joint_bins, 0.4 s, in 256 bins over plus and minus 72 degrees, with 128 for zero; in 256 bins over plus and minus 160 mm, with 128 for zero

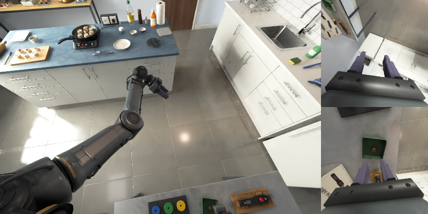R joints -36 -3 4 115 21 -72 26, 225 -313 142, 9 -12 -99, 78 62 0, 36. L joints 54 -8 70 46 -53 -104 -40, 649 224 355, 15 -74 -66, 83 45 -32, 52. Torso joints 746. Base. Camera 218 32 1012, 44 24 -87, 48 -88 0

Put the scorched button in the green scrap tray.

done
